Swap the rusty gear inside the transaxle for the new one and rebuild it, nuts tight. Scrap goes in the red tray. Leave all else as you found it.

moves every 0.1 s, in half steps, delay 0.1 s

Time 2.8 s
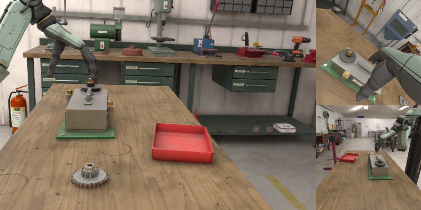C516 R432551513500600500598500522115t519487648i527625649m505626650r484626645e380555448

hold
R500498500
R500492500e500492500
R500482500e500482500
R500474500e500474500
R500468500e500468500
R500462500e500462500
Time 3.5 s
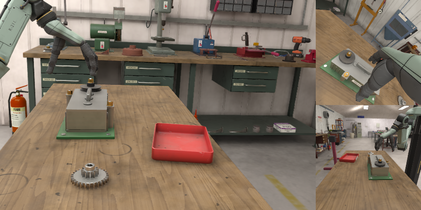C516 R432547514500600500598500522115t519487648i527625649m505626650r484626645e380552448

R500454500e501456502
R499448498e501452504
R499450498e501454502
R500454500e500456500
R500458500e500458500
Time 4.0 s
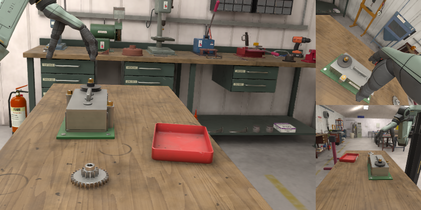C516 R432534513500600500598500522115t519487648i527625649m505626650r484626645e380540449

R500460500e500460500
R500464500e499462498
R500460500e499460498
R499458498e500458500
R499456498e501458502
